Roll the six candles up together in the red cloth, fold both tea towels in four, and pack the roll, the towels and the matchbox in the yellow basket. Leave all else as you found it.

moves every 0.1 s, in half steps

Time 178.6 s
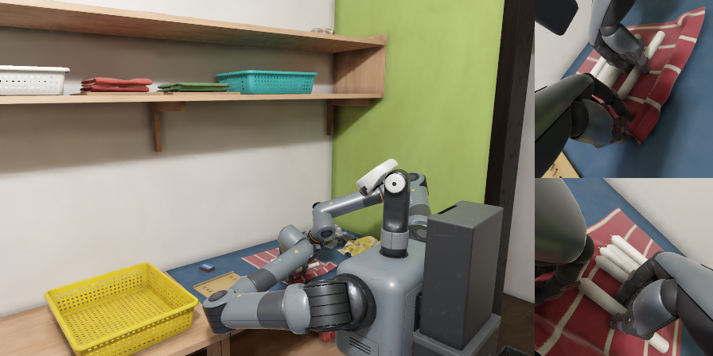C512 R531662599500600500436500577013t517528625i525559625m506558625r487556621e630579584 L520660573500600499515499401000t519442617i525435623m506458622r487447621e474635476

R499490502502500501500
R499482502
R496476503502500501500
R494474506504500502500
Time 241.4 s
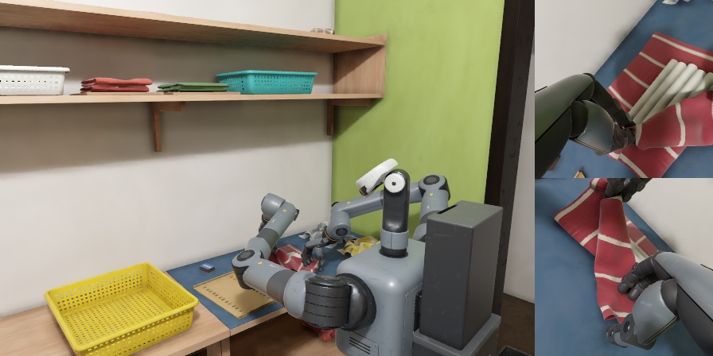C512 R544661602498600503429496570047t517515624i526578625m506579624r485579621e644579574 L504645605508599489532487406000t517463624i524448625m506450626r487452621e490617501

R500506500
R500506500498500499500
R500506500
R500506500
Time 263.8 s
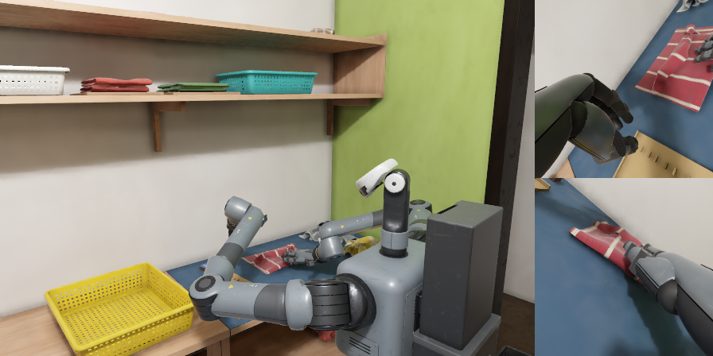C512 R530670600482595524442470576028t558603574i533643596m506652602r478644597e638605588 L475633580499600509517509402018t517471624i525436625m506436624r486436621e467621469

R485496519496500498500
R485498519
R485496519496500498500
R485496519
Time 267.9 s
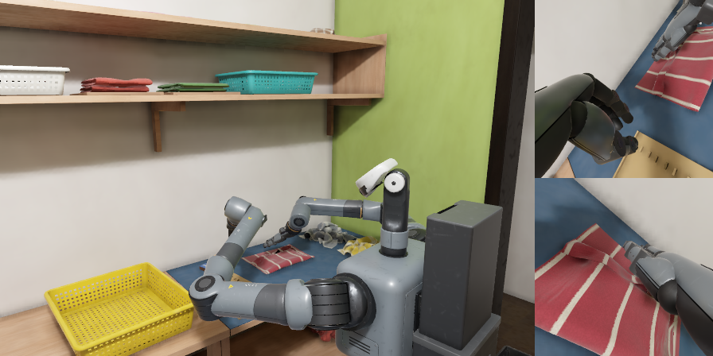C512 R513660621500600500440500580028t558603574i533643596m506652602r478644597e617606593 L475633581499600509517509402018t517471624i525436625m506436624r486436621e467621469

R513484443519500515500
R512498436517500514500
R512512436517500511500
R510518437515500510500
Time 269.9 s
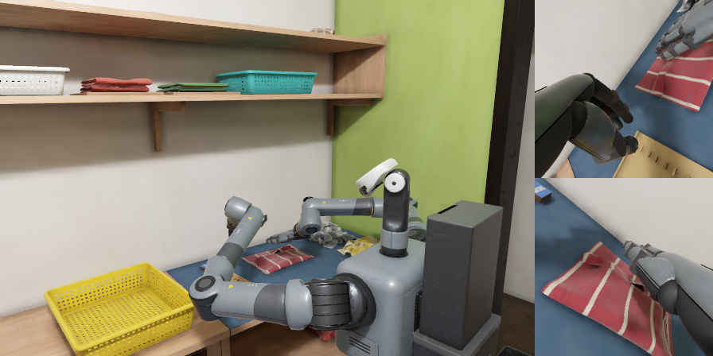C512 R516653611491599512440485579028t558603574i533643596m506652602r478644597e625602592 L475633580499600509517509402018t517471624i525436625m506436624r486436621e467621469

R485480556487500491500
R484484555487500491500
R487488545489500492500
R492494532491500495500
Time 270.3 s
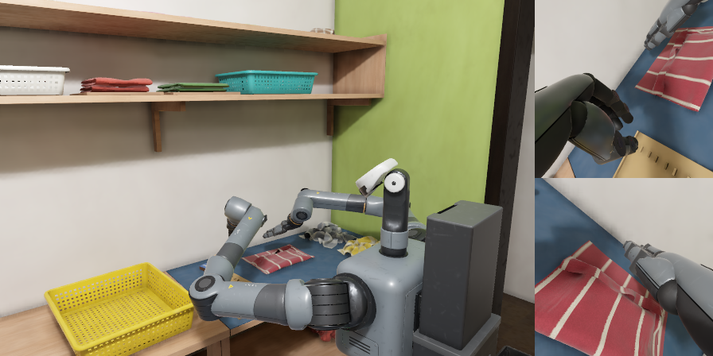C512 R513650621498600502439497579028t558603574i533643596m506652602r478644597e619602592 L475633581499600509517509402018t517471624i525436625m506436624r486436621e467621469

R496496516496500498500
hold
hold
hold
Rt504498501i500500501
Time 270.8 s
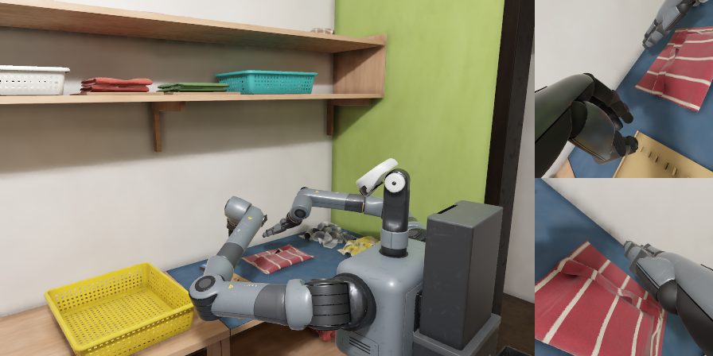C512 R512650622498600502439498579028t558603574i533643596m506652602r478644597e617603593 L475633580499600509517509402018t517471624i525436625m506436624r486436621e467621469

Rt523479511i500497504m500498502r500499501
Rt527443528i499492507m500494503r500497503
Rt502407540i499490508m500484506r501493505
Rt453391528i499492506m500483504r501492504
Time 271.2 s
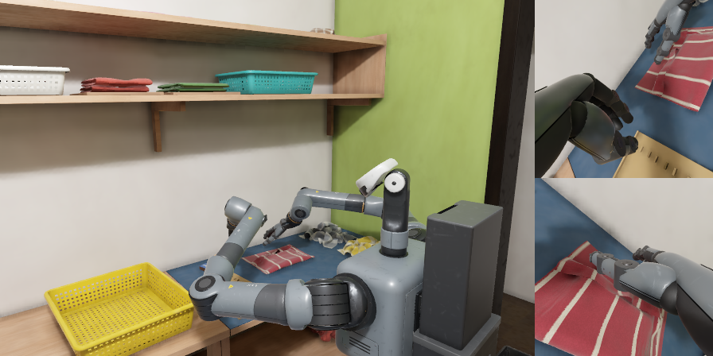C512 R512650622498600502439497579072t584551602i532635603m506644607r479640600e618603593 L475633580499600509517509402018t517471624i525436625m506436624r486436621e467621469

Rt435415507i499495503m500490500r501491503
Rt454450490m500495499
Rt477477488r500497501
Rm500498500
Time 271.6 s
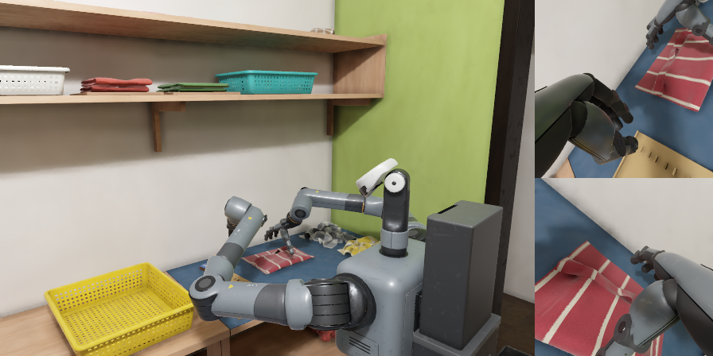C512 R512650622498600502439497579096t524469613i532630606m506632607r479632603e618603593 L475633580499600509517509402018t517471624i525436625m506436624r486436621e467621469

Rt495500499i500497502m500497502r500497502
R500504500t498507506i499495505m500495505r501495505
R500506500m500495504r501495504
R500510500i499495504m500495504r501495504
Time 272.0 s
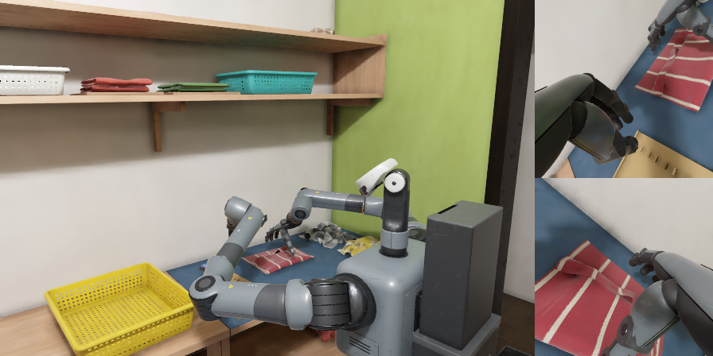C512 R512651622498600502439497579096t517468612i531627609m506628611r480628607e618603593 L475633580499600509517509402018t517471624i525436625m506436624r486436621e467621469

R500514500i500498501m500499500r501495504
R501516498t500504502i500497501m500499500
R501516498t499500500i500499501m500499501
R500516500t500502501i500499501m500499501
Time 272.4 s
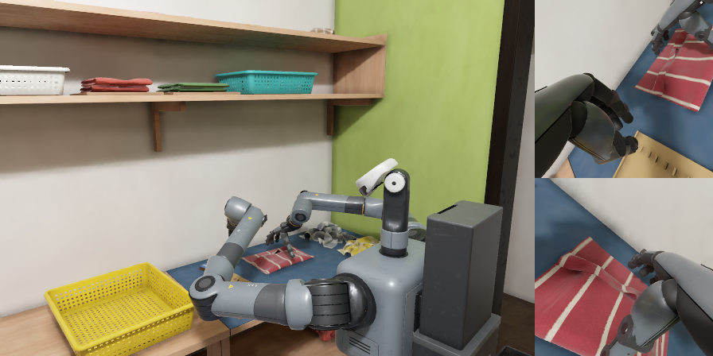C512 R512654622498600502439497579096t517473615i531622612m506625612r480622611e618604593 L475633580499600509517509402018t517471624i525436625m506436624r486436621e467621469

R500514500t500505502i500497502m500498501
R500512500t500508504i500495502m500497501
R500508500i500496502
R500504500i500498501
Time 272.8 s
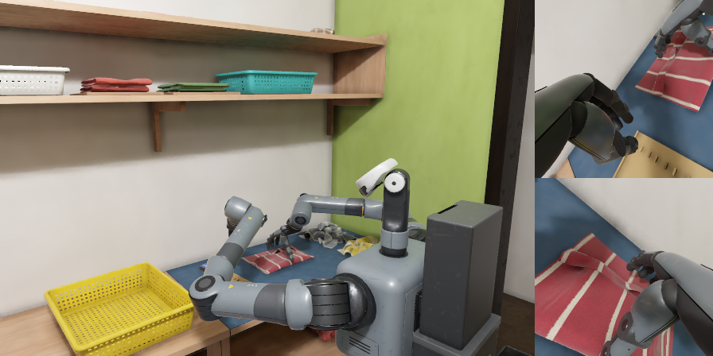C512 R512657622498600502439498579096t517478618i531619614m506622614r480622612e618605593 L475633580499600509517509402018t517471624i525436625m506436624r486436621e467621469

Rt500492496i500503499m500501501
Rt500493497m500502500
Rt500492496m500500501
hold
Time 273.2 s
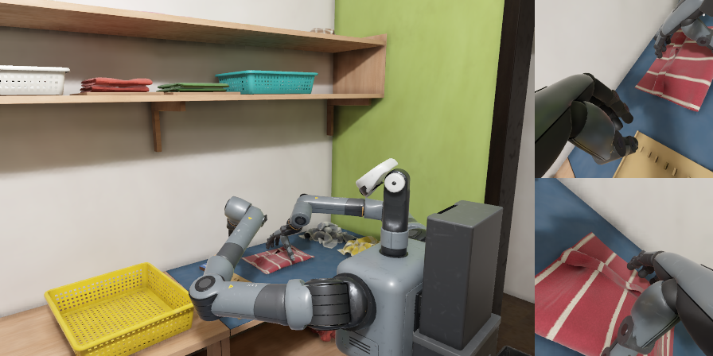C512 R512657622498600502439497579096t517474616i531621614m506623614r480622612e617605593 L475633580499600509517509402018t517471624i525436625m506436624r486436621e467621469

R502504496t500497498
R503508495
R505510496
R504510497
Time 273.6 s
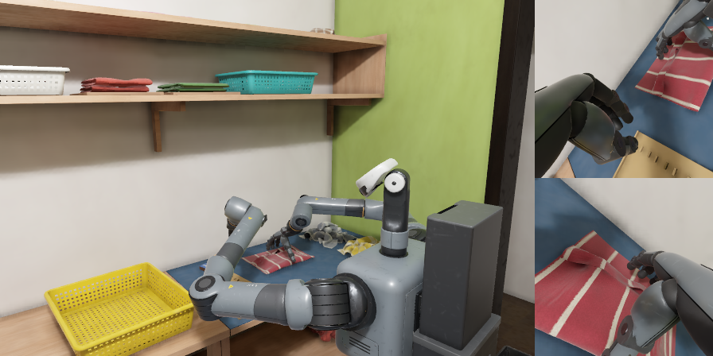C512 R513658622498600502439497579096t517471614i531621613m506622615r480622612e618605593 L475633580499600509517509402018t517471624i525436625m506436624r486436621e467621469

R503510499499500497500
R503510499
R501510498
R502510496
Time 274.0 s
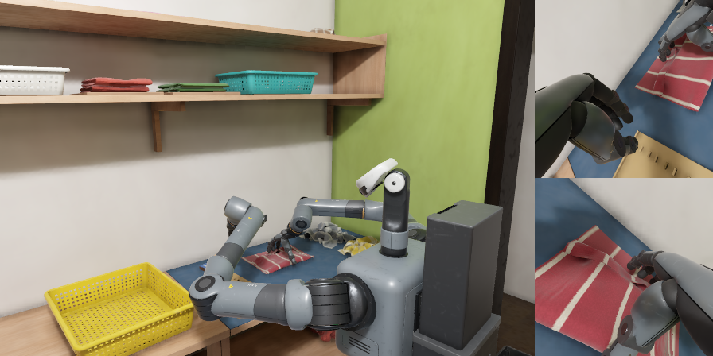C512 R513661621499600501439498579096t517471614i531621613m506622615r480622612e618606593 L475633580499600509517509402018t517471624i525436625m506436624r486436621e467621469

R502510496
R503512499
R502512501
R500512500
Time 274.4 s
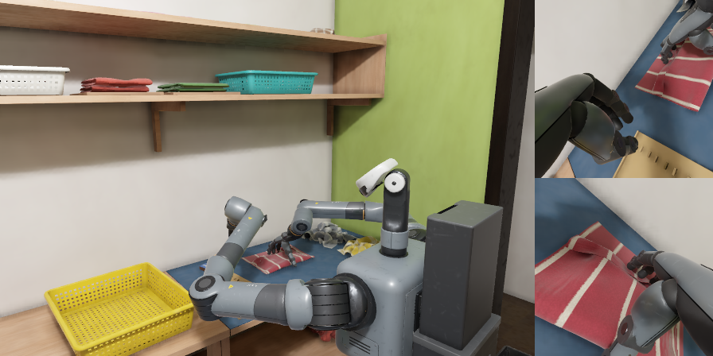C512 R514663621499600502439498579096t517471614i531621613m506622615r480622612e618607593 L475633580499600509517509402018t517471624i525436625m506436624r486436621e467621469

R500510500
R500500500
R500496500
hold
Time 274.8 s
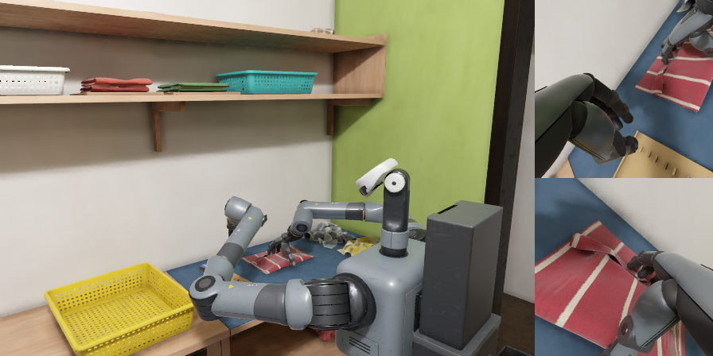C512 R514664621499600502439498579096t517471614i531621613m506622615r480622612e618607593 L475633580499600509517509402018t517471624i525436625m506436624r486436621e467621469

hold
hold
hold
R501500498t500501501m500499501r500499501
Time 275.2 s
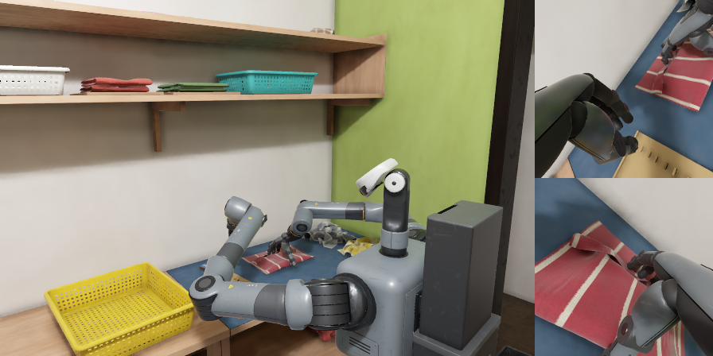C512 R514664621499600502439498579096t517471614i531621613m506622615r480622612e618607593 L475633580499600509517509402018t517471624i525436625m506436624r486436621e467621469

Rt500506502i500496503m500495503r501495504
R501498498t500505502m500495504
R501498498501500503500i499496503m500495503r501494504
Rt500501500i499496503m500495503
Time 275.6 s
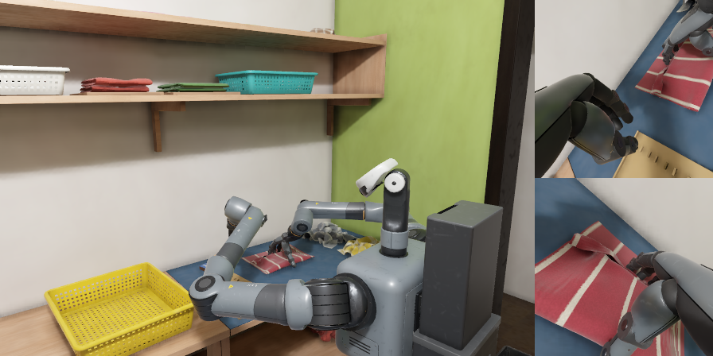C512 R514663621499600502439498579096t517476616i530618616m506618618r481617616e619607593 L475633580499600509517509402018t517471624i525436625m506436624r486436621e467621469

Ri499496503
R499500497t500498500i500499500m500499500r500498501
Rt500499500i500498501m500498501r500496503
R501500498502500501500t500499499i500498501r500499500
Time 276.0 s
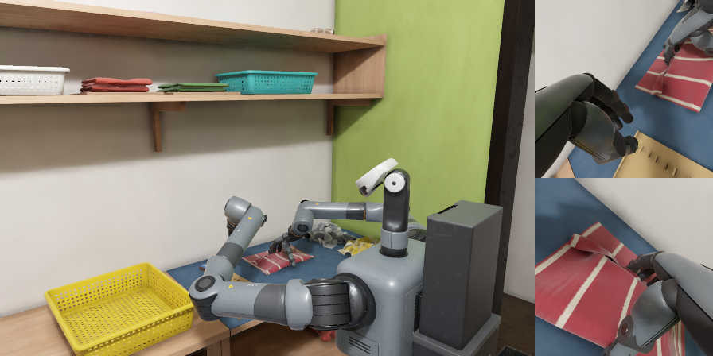C512 R514663621498600502439497579096t517475617i530615618m506616619r481614617e619607593 L475633580499600509517509402018t517471624i525436625m506436624r486436621e467621469

Rt500502500r500501499
Rt500503500
Rt500504502
Ri500497501m500497501r501495503
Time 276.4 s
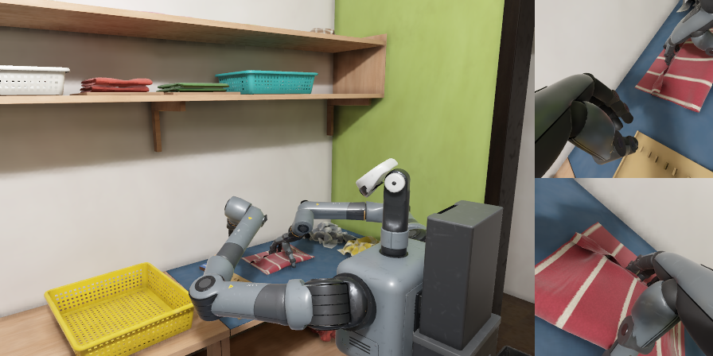C512 R514663621498600503439496579096t517478617i530613619m506615620r481614617e619607593 L475633580499600509517509402018t517471624i525436625m506436624r486436621e467621469

Rt500501501i500500501m500499501r500500501
Rt500501500i500499500m500499500r500496502
R500500500t500506502i500497501m500498501
Rt500514504i499491504m500492503r501495502
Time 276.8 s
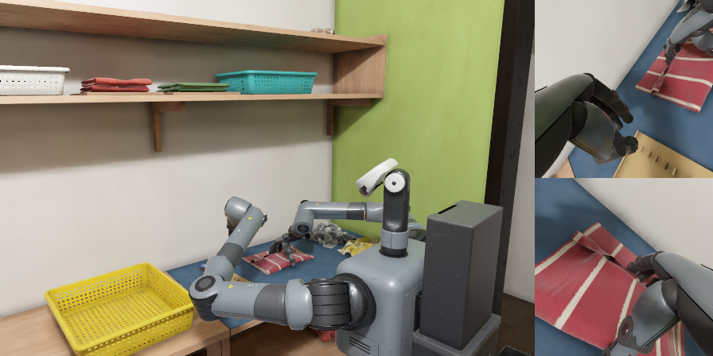C512 R514663621498600503439496579096t517480618i530612620m506615620r482611619e619607593 L475633580499600509517509402018t517471624i525436625m506436624r486436621e467621469

Rt500499499i500501499m500499500r500503498
Ri500503499m500501499r499505497
Rt500493497i500504498m500502499
Rt500497499r500502499
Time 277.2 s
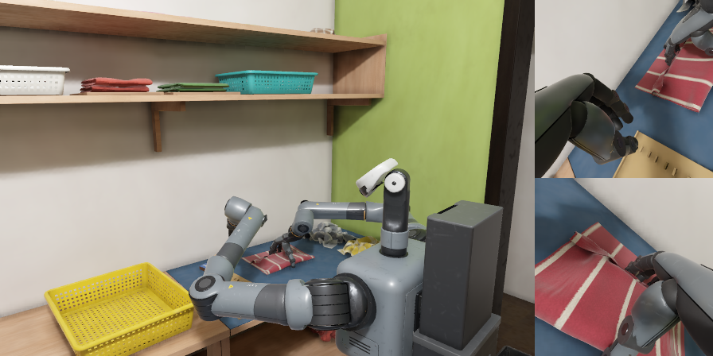C512 R514663621498600503439496579096t517481618i530613620m506614621r481614617e619607593 L475633580499600509517509402018t517471624i525436625m506436624r486436621e467621469

Ri500499500m500501500
Ri500498501m500499500r500499501
R501498498t500505503i499495503m500495503r501495503
hold
R502498496t500505503i499494503m500495503r501494503
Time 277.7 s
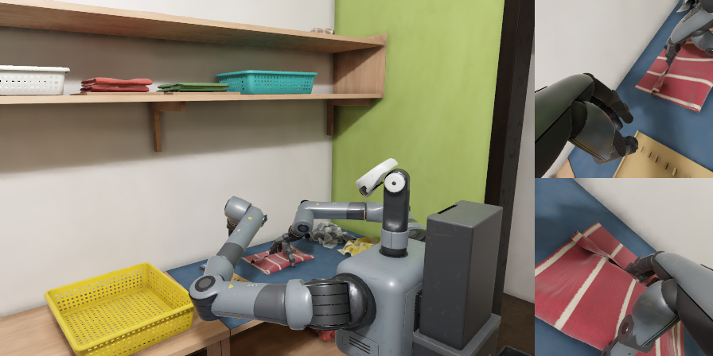C512 R514663621498600503439496579096t517483620i530611621m506612622r482611619e619607593 L475633580499600509517509402018t517471624i525436625m506436624r486436621e467621469

Rt500504502i500497501m500498500r501494502
R504500497t500515504i499490504m500493502r501493501
Rt500527505i499483505m500489502
Rt500527504i499483505r500498501
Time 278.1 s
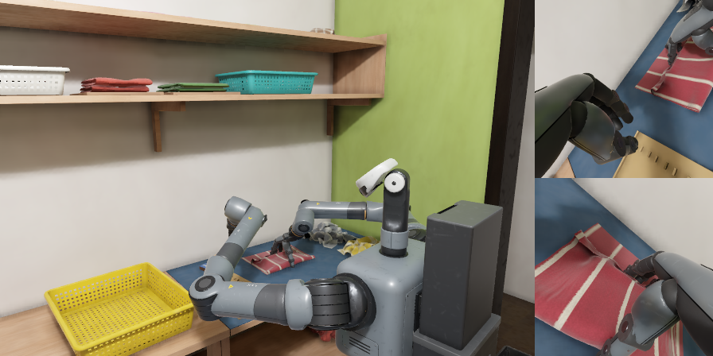C512 R514662620497600503439496579096t517489622i529608623m506609624r482607620e620606593 L475633580499600509517509402018t517471624i525436625m506436624r486436621e467621469

Rt500522503i499485504r501493502
R499504502t501517502i499490502m500492500
Rt501511502i499489501r500498500
Rt501507502i499491501m500494500
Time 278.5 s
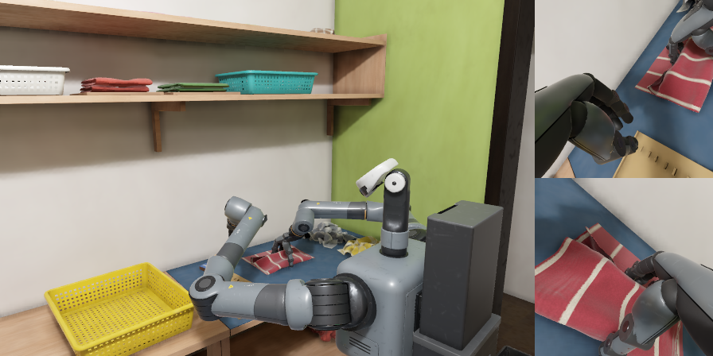C512 R514662620497600503439496579088t516497624i528600625m506602624r483602621e620606593 L475633580499600509517509402018t517471624i525436625m506436624r486436621e467621469

Rt501504502i500494501m500496501
Rt501503501
Rt501503501i500496501
Rt501502500m500498500
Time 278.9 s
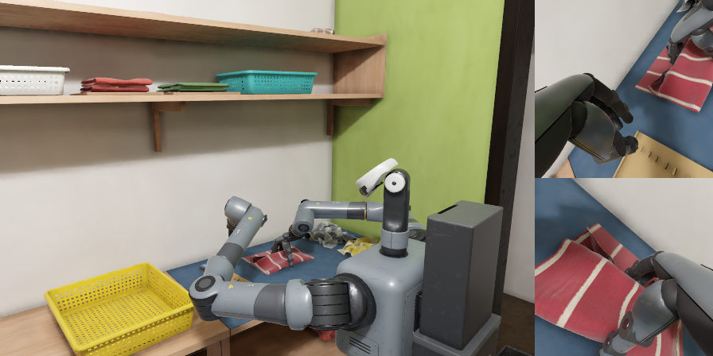C512 R514662620498600503439496579089t516494624i528600625m506601625r482602621e620606593 L475633580499600509517509402018t517471624i525436625m506436624r486436621e467621469

Rt500502500i500497500
Rt500501500
hold
hold
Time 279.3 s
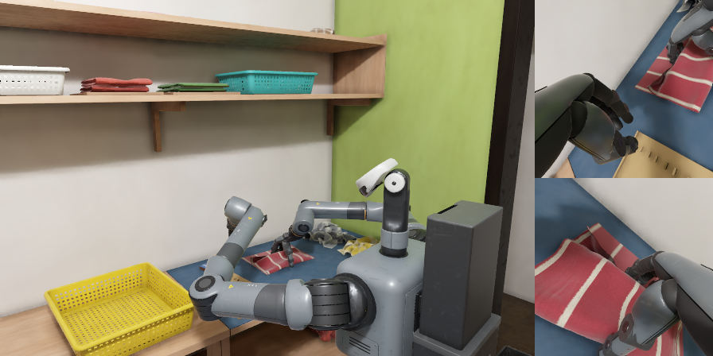C512 R514663620498600503439496579090t516493623i528599624m506601624r482602621e620606593 L475633580499600509517509402018t517471624i525436625m506436624r486436621e467621469

hold
R502502496
R505502496t501509502i500494501m500496500r500499500
R506500494t501521503i499487502m500492501r500497500
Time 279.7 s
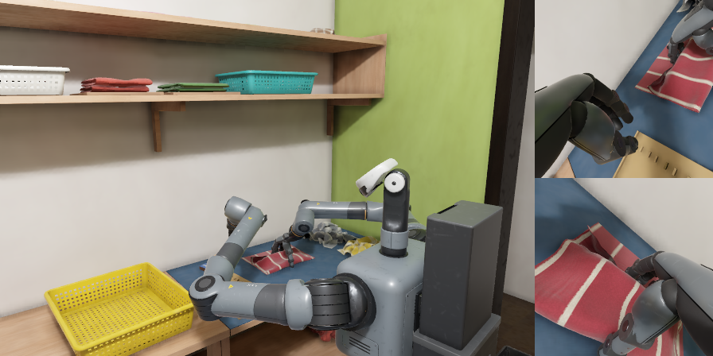C512 R515663620498600503439496579088t516495624i528599624m506600624r482602621e620606593 L475633580499600509517509402018t517471624i525436625m506436624r486436621e467621469

R506500494t501533501i499480502m500489500r500496501
R506500494t501536500i498478502m500488500r500495501
R506502494502502501500
R506502494
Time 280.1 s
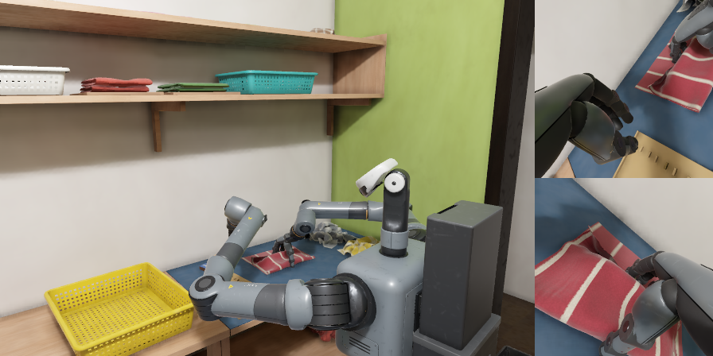C512 R516662618497600504440495580086t516498624i528600624m506601624r483601621e621606593 L475633580499600509517509402018t517471624i525436625m506436624r486436621e467621469

R507502492
R507504492
R508512493m500487501
R504506497t503527490i498475495m500477498r500498500
